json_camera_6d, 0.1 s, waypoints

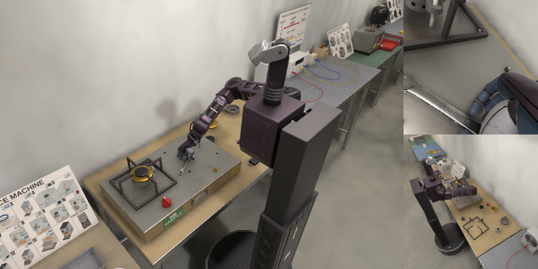R -75 128 1373, 14 90 41, -94 -2 35, 13, tips 14 19 92, 15 51 92, 5 37 55, -9 35 49, -18 35 44. Base. Camera 1030, 0 -79 -61
{"arm": {"position": [-0.075, 0.128, 1.373], "rotation": [-0.320, 0.428, -0.845, -0.938, -0.015, 0.348], "gripper": 0.013, "thumb": [0.014, 0.019, 0.092], "index": [0.015, 0.051, 0.092], "middle": [0.005, 0.037, 0.055], "ring": [-0.009, 0.035, 0.049], "little": [-0.018, 0.035, 0.044]}, "base": [0.000, 0.000, 0.000]}

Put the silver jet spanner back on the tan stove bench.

{"arm": {"position": [-0.077, 0.138, 1.367], "rotation": [-0.293, 0.513, -0.807, -0.954, -0.102, 0.282], "gripper": 0.013, "thumb": [0.015, 0.021, 0.091], "index": [0.014, 0.057, 0.092], "middle": [0.005, 0.037, 0.060], "ring": [-0.009, 0.034, 0.051], "little": [-0.018, 0.035, 0.047]}, "base": [0.000, 0.000, -0.001]}
